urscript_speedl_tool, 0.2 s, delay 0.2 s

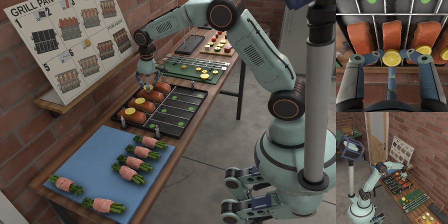R -154 621 989, -11 99 5, -83 -6 -55, 42, tips 0 -29 147, 24 14 147, -26 15 146. Base. Camera 692, -6 62 78, 100 10 0

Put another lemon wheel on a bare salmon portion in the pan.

speedl(in_tool([0.009, -0.006, 0.046, 0.02, 0.04, 0.00]), a=5)
rq_move(206)
set_thumb([0.000, 0.000, 0.000])
set_index([0.000, 0.000, 0.000])
set_middle([0.000, 0.000, 0.000])
set_base([0.000, 0.000, 0.00])
